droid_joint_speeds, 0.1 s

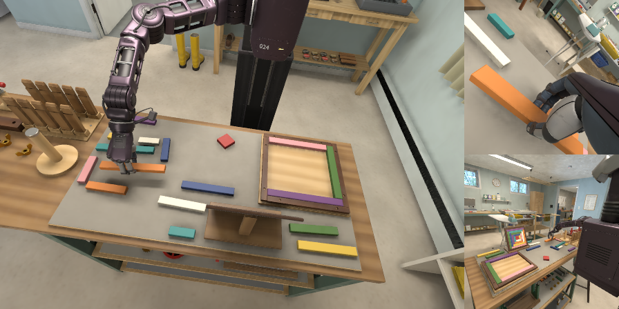R joints 92 54 -114 61 102 -34 0, 618 -390 74, 0 0 -100, 100 8 0, 18, tips 13 24 105, 21 55 105, 5 55 106, -8 34 48, -18 34 44. Torso joints 647. Base. Camera 957 -102 665, -59 1 -81, -11 99 9

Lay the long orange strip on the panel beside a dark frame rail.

[0.06, 0.05, 0.10, 0.72, -0.23, -0.04, -0.08, 0.95, 0.000, 0.000, 0.000, 0.000, 0.000, 0.000, 0.000, 0.000, 0.000, 0.000, 0.000, 0.000, 0.000, 0.000, 0.000, 0.000, 0.000, 0.000, 0.00]
